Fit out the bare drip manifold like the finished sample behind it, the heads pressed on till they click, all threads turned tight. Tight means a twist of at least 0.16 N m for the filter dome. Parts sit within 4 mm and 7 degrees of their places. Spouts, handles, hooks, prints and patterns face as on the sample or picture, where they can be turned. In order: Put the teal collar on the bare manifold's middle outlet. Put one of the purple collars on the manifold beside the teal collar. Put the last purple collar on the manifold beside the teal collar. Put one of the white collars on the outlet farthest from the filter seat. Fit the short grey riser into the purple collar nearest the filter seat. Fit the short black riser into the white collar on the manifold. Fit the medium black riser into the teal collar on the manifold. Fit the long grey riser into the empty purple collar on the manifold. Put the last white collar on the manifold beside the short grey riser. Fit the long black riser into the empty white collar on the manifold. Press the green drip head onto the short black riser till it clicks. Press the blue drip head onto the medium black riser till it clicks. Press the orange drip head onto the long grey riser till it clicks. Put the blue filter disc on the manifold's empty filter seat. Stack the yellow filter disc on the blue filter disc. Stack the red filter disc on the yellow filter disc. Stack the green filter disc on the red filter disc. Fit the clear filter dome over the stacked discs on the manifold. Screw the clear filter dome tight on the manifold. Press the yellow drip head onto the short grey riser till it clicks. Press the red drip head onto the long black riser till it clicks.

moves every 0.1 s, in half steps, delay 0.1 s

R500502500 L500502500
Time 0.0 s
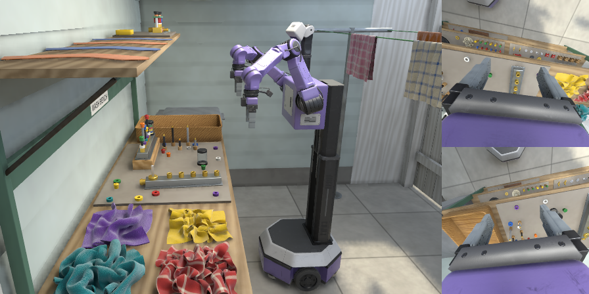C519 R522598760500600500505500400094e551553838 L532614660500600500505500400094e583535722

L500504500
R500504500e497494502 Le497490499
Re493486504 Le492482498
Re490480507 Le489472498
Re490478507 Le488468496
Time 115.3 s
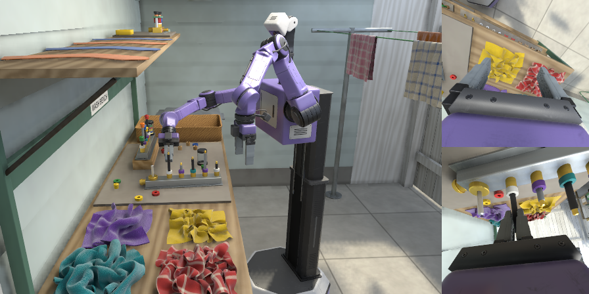C519 R438651641506569428600500509012e480604750 L518614552500600500528500404094e550526622

hold
R501502502
R500500500500500500500
R500484500497500499500
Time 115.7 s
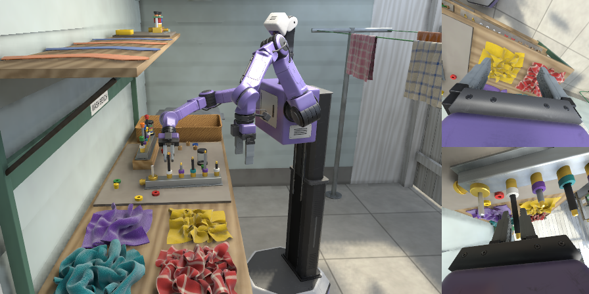C519 R438652641506570429600500509021e480603750 L518614552500600500528500404094e550526622

R500462500
R506436506500496500500
R514426515506494501500
R531448532516484502500
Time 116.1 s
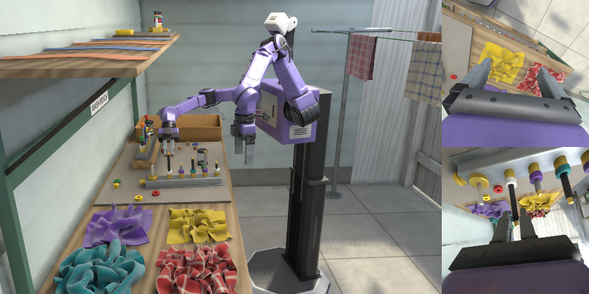C519 R439641642507570429599500511021e480599752 L518614552500600500528500404094e550526622

R546486549527478504519
R554520560532472505500
R558534562533470507500
R557540565532470508500
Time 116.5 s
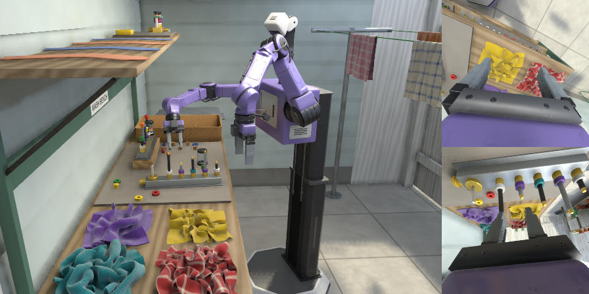C519 R448641652515582444596501526040e480592757 L518614552500600500528500404094e550526622

R557542565533470510500
R556546566534470511500
R555550565533470514500
R555552565532470515500e507486517
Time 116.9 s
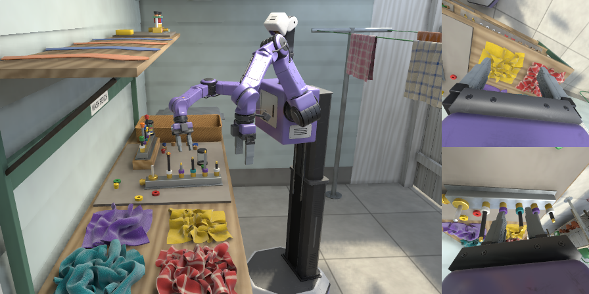C519 R458649664516592465590501544040e481588760 L518614552500600500528500404094e550526622

R555552565530470516500e507492517
R553554566530472516500e506488513
R551556562529472519500e505486511
R548558559528472520500
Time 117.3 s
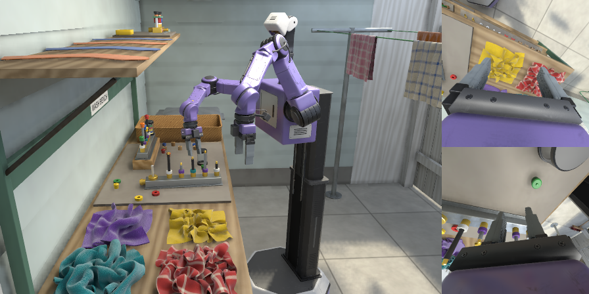C519 R468659676510598486580501560040e483586764 L518614552500600500528500404094e550526622

R545558554524474518500
R534552545519480514500
R523544531513486508500
R512526514
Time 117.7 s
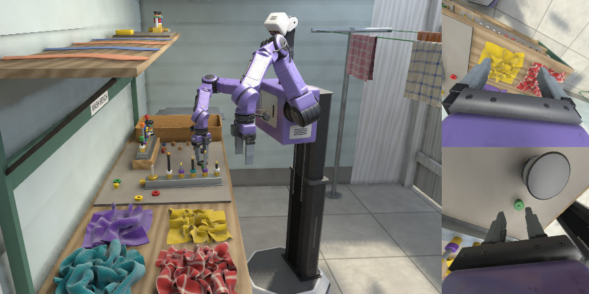C519 R475668685501600499571500571040e483585764 L518614552500600500528500404094e550526622

hold
R502504499501500502500
R500502500
hold
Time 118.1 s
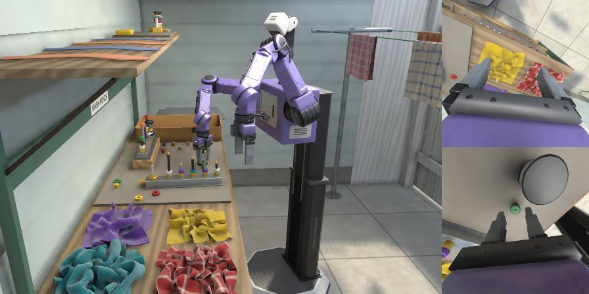C519 R475670686500600500570500571040e483586764 L518614552500600500528500404094e550526622

R500504500
R500512500
R500524500
R500536500
